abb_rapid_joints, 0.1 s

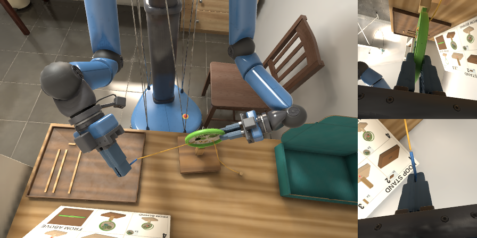R joints 11 24 112 30 -88 29, 663 -210 396, 73 38 -58, 15 73 66, 2. L joints 10 24 76 62 -108 -89, 556 109 227, -7 -87 -49, 100 -9 0, 14. Torso joints 772. Base. Camera 786 -133 857, -44 14 -89, 19 98 6
T_ROB_R: MoveAbsJ [10.6,24.1,112.3,30.2,-88.3,29.2], vmax, fine, tool0;
T_ROB_R: g_MoveTo 2.5;
T_ROB_L: MoveAbsJ [10.0,23.9,75.9,61.9,-107.7,-88.7], vmax, fine, tool0;
T_ROB_L: g_MoveTo 13.6;
Set_torso [772.3];
Set_base [0.0,0.0,0.0];

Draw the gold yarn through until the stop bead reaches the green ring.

T_ROB_R: MoveAbsJ [12.9,26.2,115.4,27.8,-89.4,30.5], vmax, fine, tool0;
T_ROB_R: g_MoveTo 0.0;
T_ROB_L: MoveAbsJ [9.9,24.0,76.0,61.6,-107.9,-88.7], vmax, fine, tool0;
T_ROB_L: g_MoveTo 0.0;
Set_base [0.0,0.1,0.0];
